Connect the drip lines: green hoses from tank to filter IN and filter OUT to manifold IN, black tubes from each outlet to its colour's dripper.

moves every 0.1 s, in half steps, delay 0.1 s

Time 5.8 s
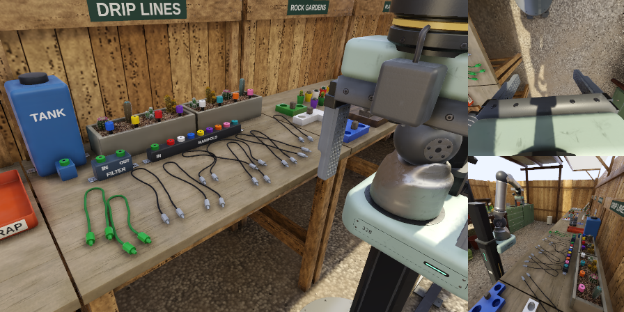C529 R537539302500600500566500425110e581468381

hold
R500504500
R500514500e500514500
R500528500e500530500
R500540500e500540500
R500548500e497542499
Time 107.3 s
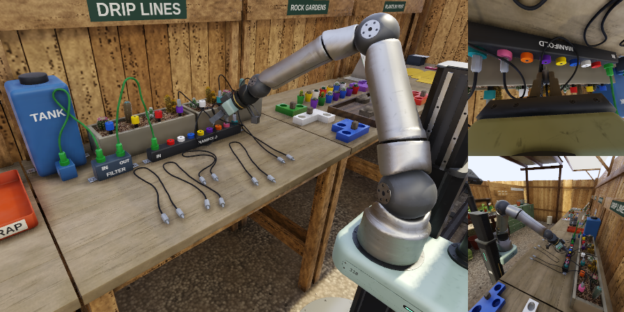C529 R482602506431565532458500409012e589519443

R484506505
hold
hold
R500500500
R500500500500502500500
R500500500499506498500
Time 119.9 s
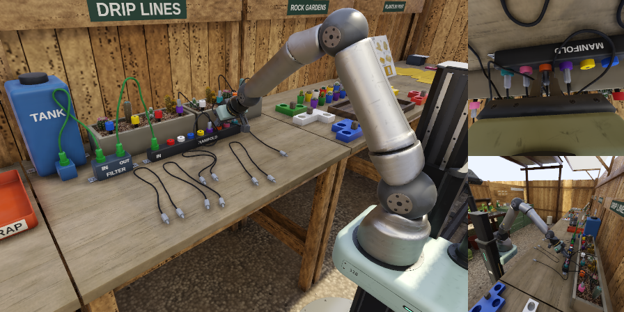C529 R488608514454567558421500438012e562516422

hold
R498494501499500498514
hold
hold
hold
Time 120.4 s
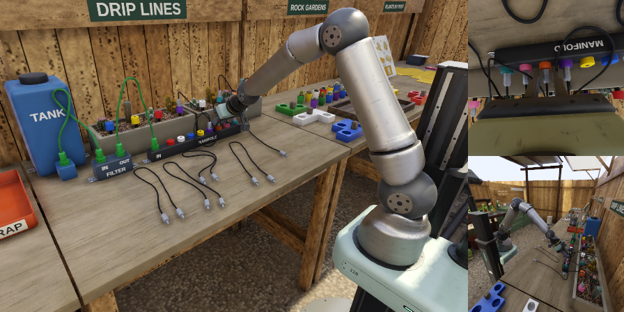C529 R488607514454568558422500438026e562516422

R503500498
R512486485
R524470471
R538466459492500495503
R549472454483502487500
R563488458472502478500
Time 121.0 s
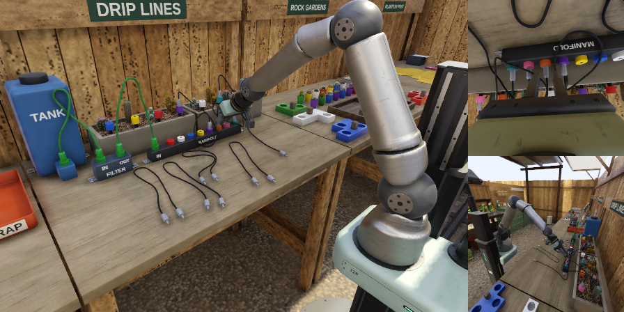C529 R493602508455570556422500438026e568511417

R570504460463502471500
R575512469455502467500e525498517
R575516469451502465500
R579518471451502465500
R578518469451502465500
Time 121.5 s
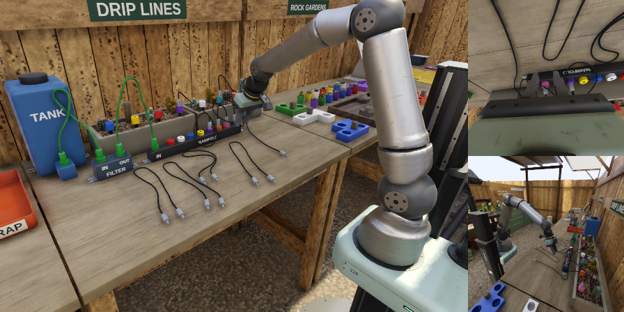C529 R512602498478593528420499440029e576509417

R577518472451504465500
R576520471453504463500
R578518469454502465500
R577518472459502469500
R566516477470502479500
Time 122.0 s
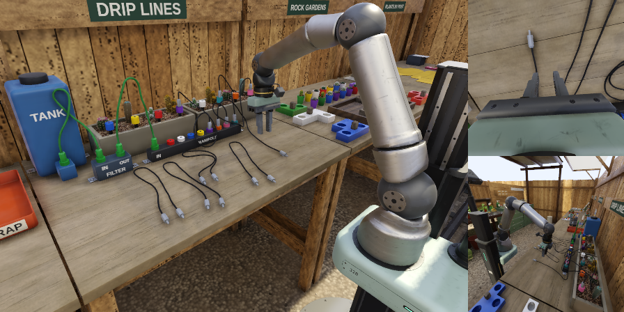C529 R533606490510598485418500442029e572514428

R554512480481500486500
R532506487490500492500
hold
hold
hold
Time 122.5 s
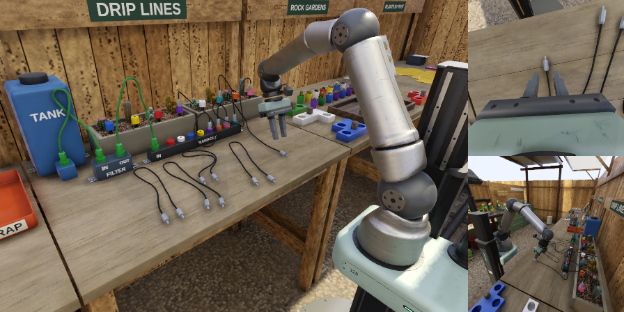C529 R544609485521593469418500443029e571516431

R506512494496500498500
R510524486490500492500
R513530483483500487500
R511532484476500485500e481532541
R510532486479500485500e483532540
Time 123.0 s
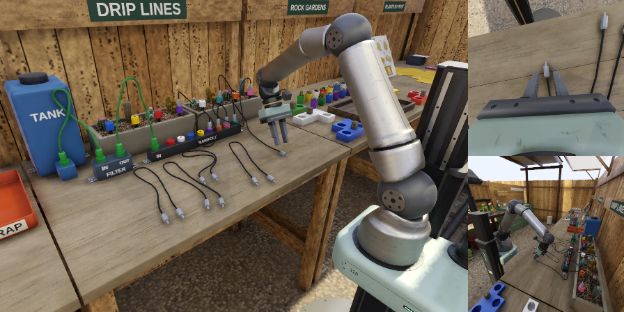C529 R547614482528588461418500443029e569519434

R509534487486500490500
R504530491492500495500
R502526496
R502514499
R500504500
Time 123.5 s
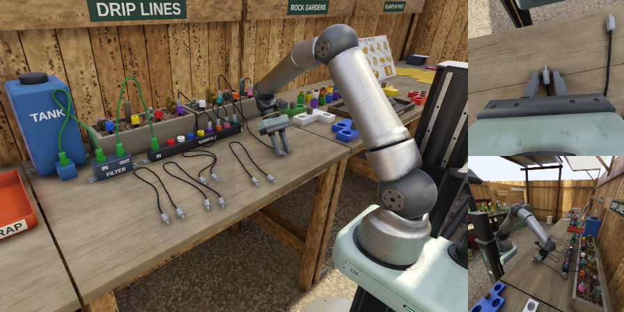C529 R548622480533581452418500443029e566525441

hold
R500502500500500500471
hold
hold
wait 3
R498480504503500501500
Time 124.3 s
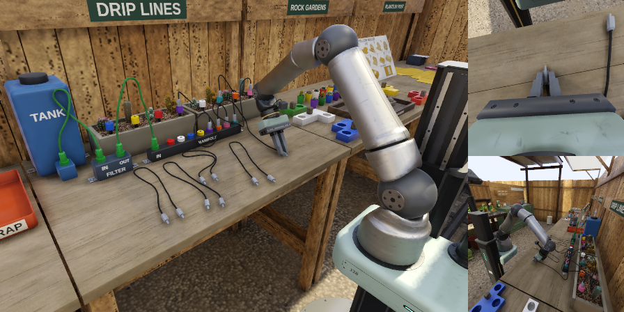C529 R548622480533581452418500443012e565525441

R494458513504500502500
R484440534513500509500
R473434555520500513500
R466434566532502520500
R464442573539502527500
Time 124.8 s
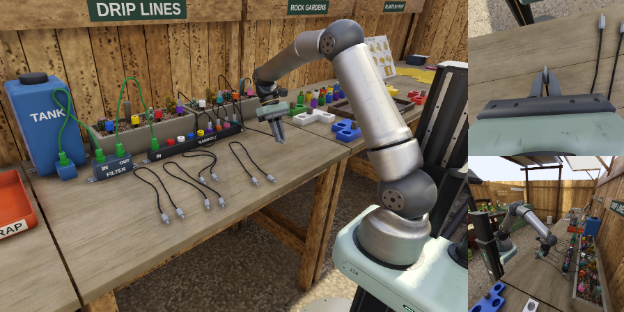C529 R545610487528587460418500443012e568522438

R463442576543500530500
R462444579544500529500
R461444580547502529500
R461444577545502530500
R461442577545502530500
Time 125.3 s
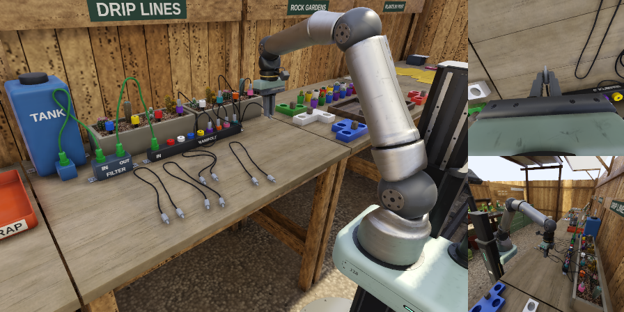C529 R534594508503600498417501444012e573515431

R462444579545502530500
R460448578545500530500
R457454582545500530500e517494496
R454468584545502530500e510502508
R452482588545502530500
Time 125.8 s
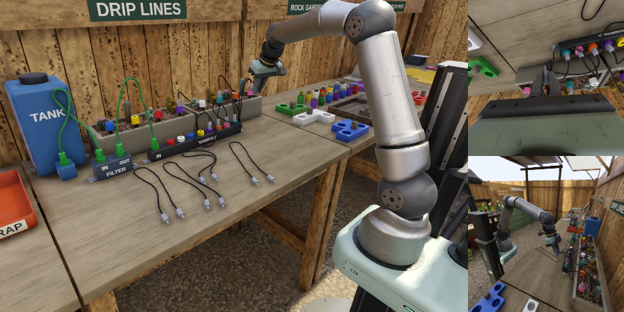C529 R523579530475589539416501446012e578512428

R446500587543500527500
R445514585539500525500
R449526580529502519500
R455532571517502513500
R467530552509500506500
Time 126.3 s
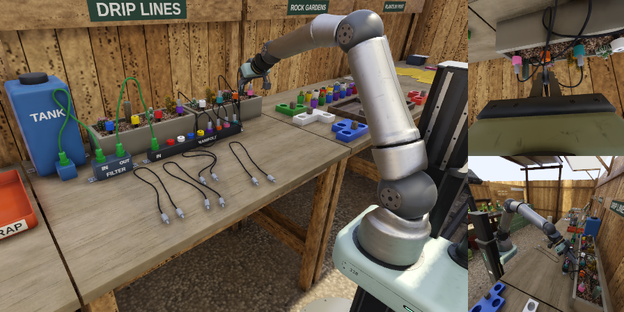C529 R509579553458562567415500447012e575518437

R480524532
R491514513
hold
R500500500
hold
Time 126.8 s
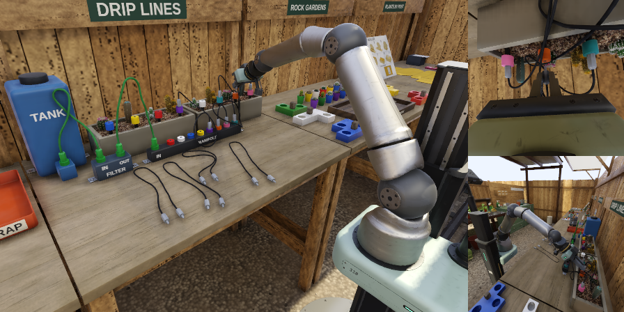C529 R504584561456558569415500447012e571525444

R500502500
R500506500
R500510500501500502500
R500514500
R502516499
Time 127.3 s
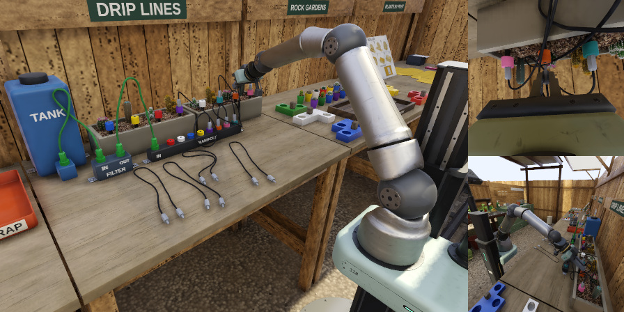C529 R504585561456557569415500447012e572525444

R501530497497500499500
R501540497496500498500
R499554498492500495500
R501560497488500493500
R501560497
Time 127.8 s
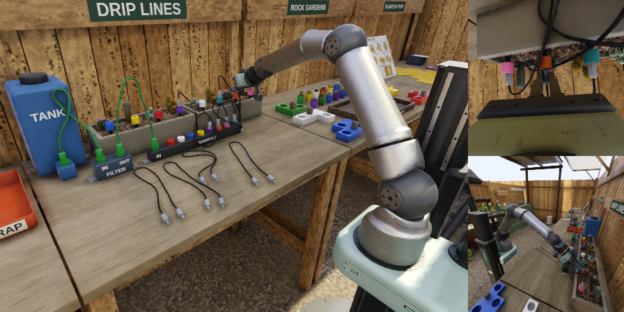C529 R504588561456556570415500447012e572526445

hold
hold
R500524500492500495500
R500502500496500498500
R500496500497500499500
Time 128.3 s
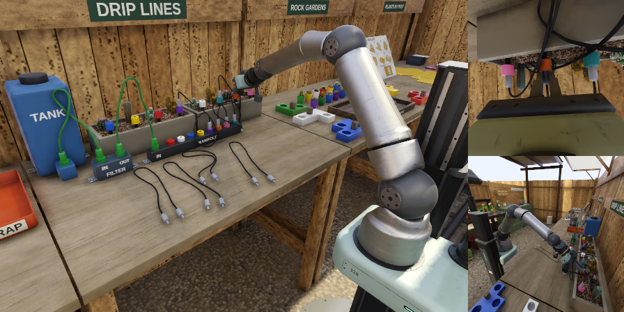C529 R504589561456556570415500447012e572526446

hold
hold
R500496500500500500514
hold
hold
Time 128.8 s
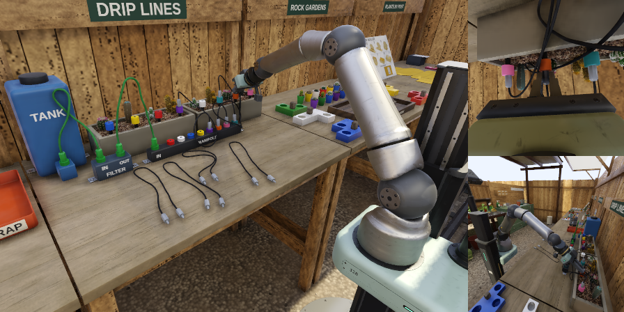C529 R504589561456557570415500447017e572526445

hold
R505494490
R516482473
R533472448496500498500
R550468423492500495503
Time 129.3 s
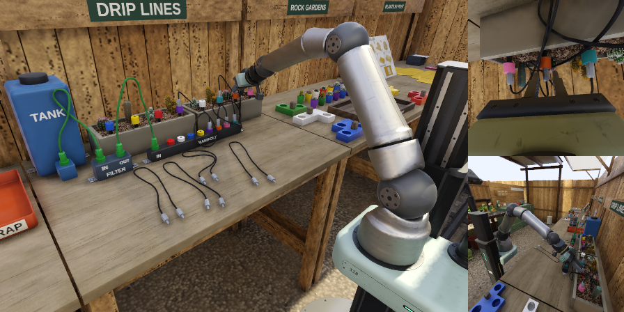C529 R506587558456557570415500447026e573523443

R559472403487500491500
R557480392480500487500
R540492387473498484500
R515502382469498482500
R488516380468500480500
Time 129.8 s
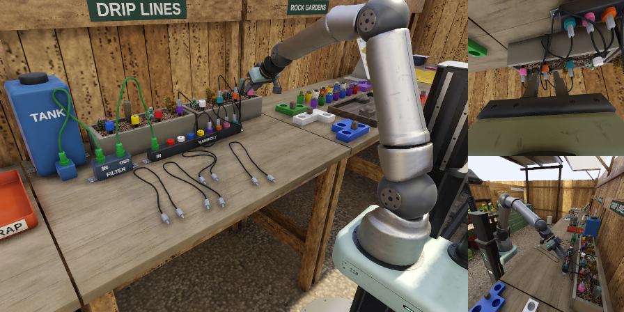C529 R519580532461570560416500446029e582508422

R465524382470500479500
R453528385470500479500
R448530388470500479500e479502490
R446530390470500479500
R448530388468500480500
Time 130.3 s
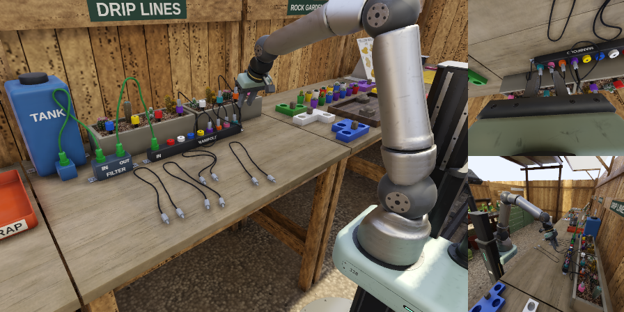C529 R510586500476590538416500446029e579506411

R445528388469498482500
R448528388471498481500
R448528388471500481500
R447528387469500482500
R448530388469500482500
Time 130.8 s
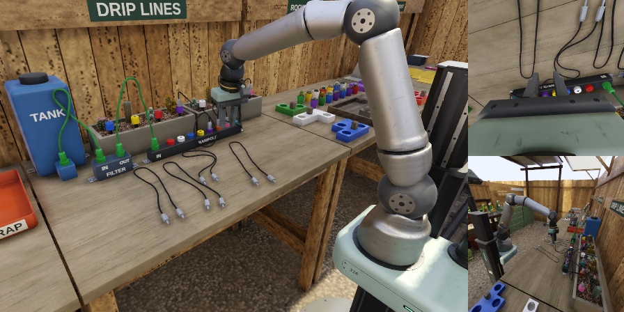C529 R496594469494599511416501446029e568509410

R449530390469498482500
R448528388471498481500
R449528390472500482500e443536510
R448528388470500483500
R449528390469500482500
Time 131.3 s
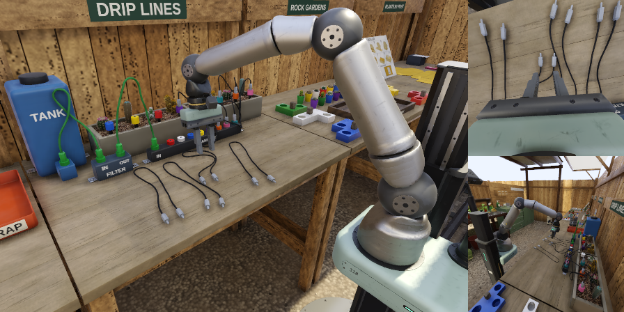C529 R482601438512598483416501445029e553517412

R448528388472500482500
R448528393473500484500
R457522406478500488500
R468518431485500491500
R480510458
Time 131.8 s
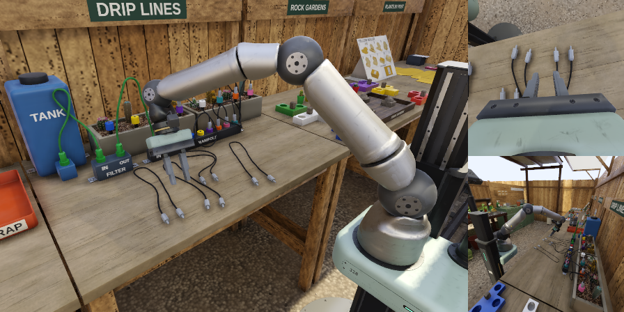C529 R468609409527588460417500445029e536530412

R491506482497500499500
hold
hold
hold
R509512487492500495500
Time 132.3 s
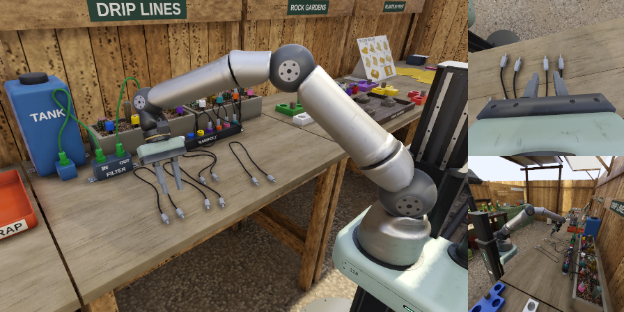C529 R466610403529586457417500445029e533533411

R517526475484498489500
R521536470479498485500
R519538471478500483500
R513538480484500489500
R506534491
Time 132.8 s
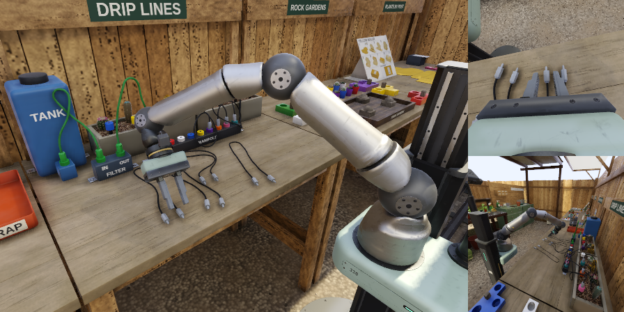C529 R470618397538574444417500444029e530538413

R502520496
hold
hold
R500502500500500500471
hold
hold
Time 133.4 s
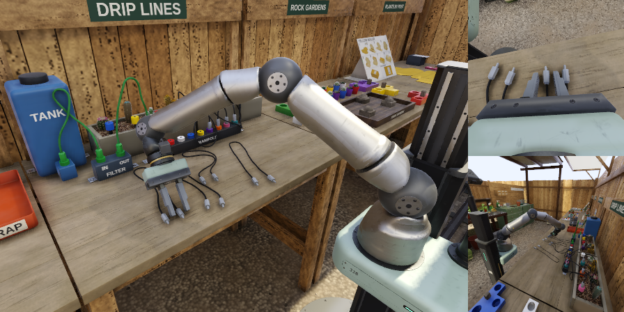C529 R471622396538573443417500444017e528540414

hold
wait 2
R498478508501500502500
R497456521505498504500
R492452548513496513500e523474507
R487462572523496521500
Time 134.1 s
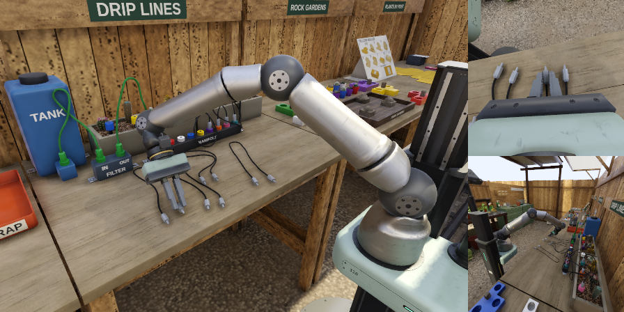C529 R470617398538574445418500443012e530538414

R486472590531494530500
R486478590538490537500
R484480591542490540500
R483480592545490540500
R484482591545490540500
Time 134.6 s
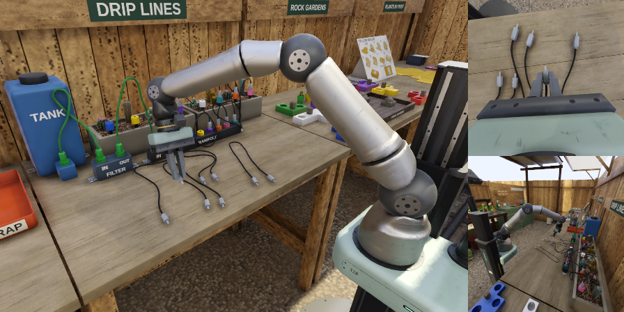C529 R466609421515595472423494437012e540527413

R485482592543490541500
R485480592542490540500
R484480591542490540500
R484480591543490541500
R483482592543492541500
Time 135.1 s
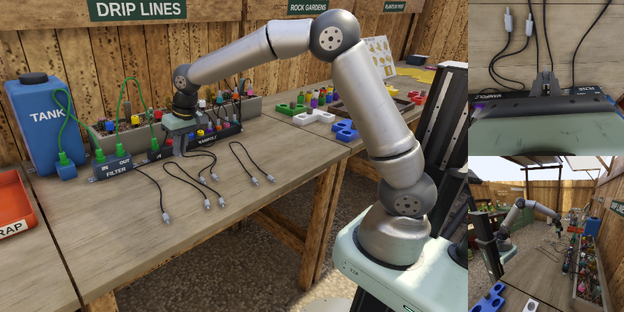C529 R462604447478597512432494427012e553516408

R480484591542492540500
R474488590540492536500
R466498584530494528500
R456508573520496520500
R459512555511498510500
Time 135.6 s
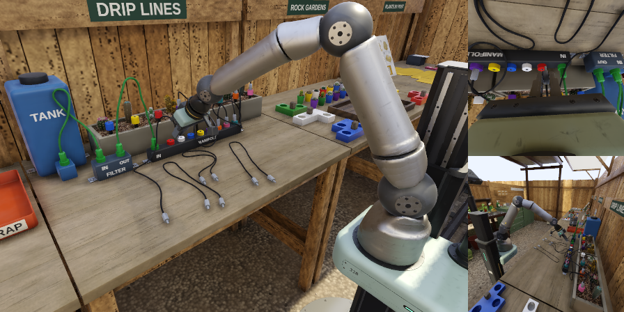C529 R455600471446574540439499420012e556514408

R469512529
R483508514501500502500
hold
hold
hold
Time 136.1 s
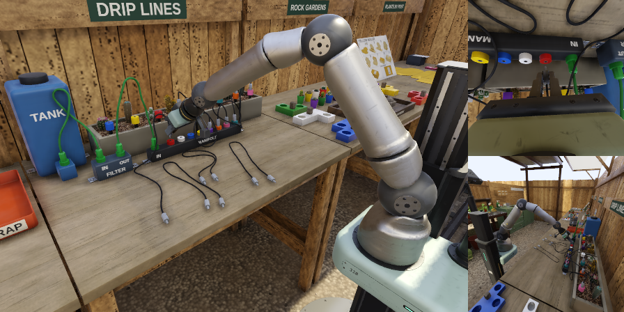C529 R449602479442569543440500420012e550519412

R499506498
R499512498499500503500
R499516498
R500516500
R500528500499500498500
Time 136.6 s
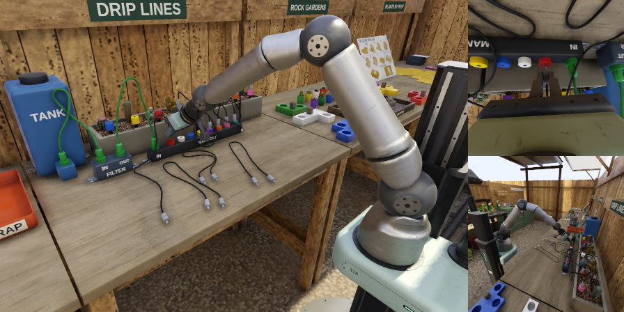C529 R448605479441569543440499420012e549519412

R502538499498500497500
R502552499496500493500
R502554499494500490500
R502556499
hold
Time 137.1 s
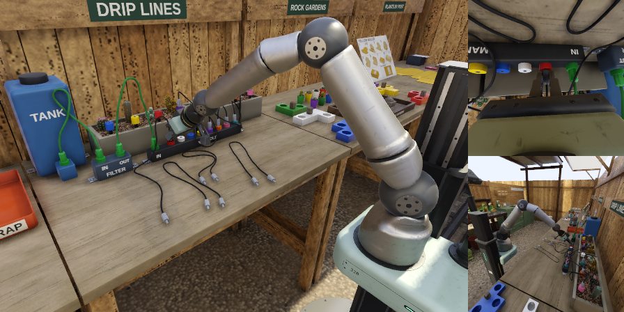C529 R448608479441568543440499420013e548520412

hold
R502522499497500492500
R499502498501500497500
R499496498
hold
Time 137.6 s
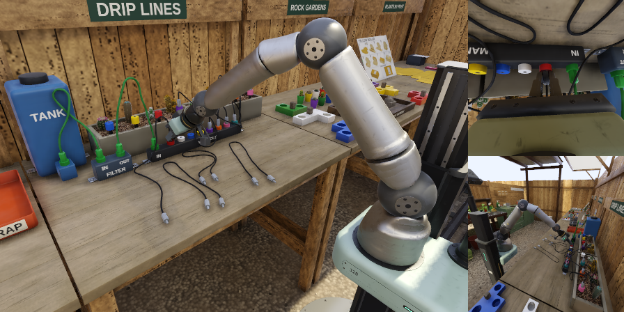C529 R448608479441568544440500420012e548520411

hold
R500496500500500500514
hold
hold
hold
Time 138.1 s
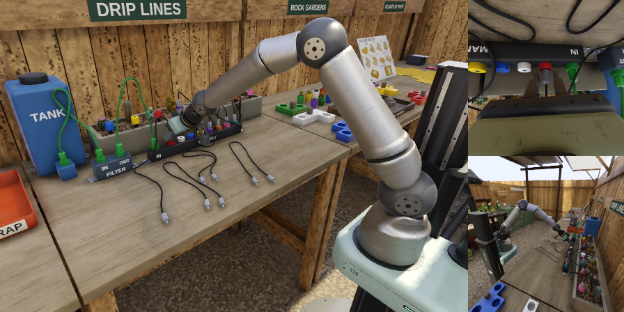C529 R448607479441568544440500420026e548520411

R508492495
R521478484
R535466469496502498500
R543466452490504492503
R536476434483506485500e543472482
